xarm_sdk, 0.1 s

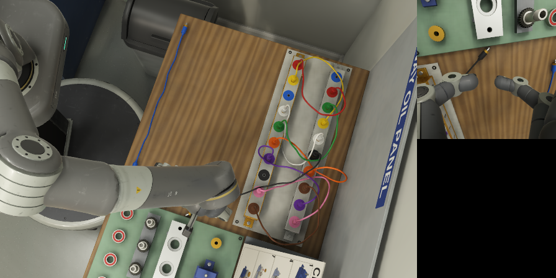R 502 -221 82, -15 -3 -99, -92 38 12, 24, tips 0 -25 158, 30 124 158, 0 22 160, -30 125 157. Base. Camera 543 -364 1408, -2 23 -97, 99 10 0
arm.set_servo_cartesian([502.1, -220.6, 81.7, 173.0, -5.0, -112.2])
arm.set_gripper_position(133)
arm.move_thumb(0.0, -24.7, 158.0)
arm.move_index(30.3, 123.7, 157.9)
arm.move_middle(0.0, 22.4, 160.1)
arm.move_ring(-30.3, 124.7, 156.9)
base.move(0.0, 0.0, 0.0)

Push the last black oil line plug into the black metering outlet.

arm.set_servo_cartesian([503.4, -222.5, 72.6, 173.0, -5.1, -112.2])
arm.set_gripper_position(132)
arm.move_thumb(0.0, -24.4, 157.9)
arm.move_index(30.3, 125.1, 157.0)
arm.move_middle(0.0, 22.1, 160.1)
arm.move_ring(-30.3, 124.6, 156.9)
base.move(-0.1, 0.0, 0.0)
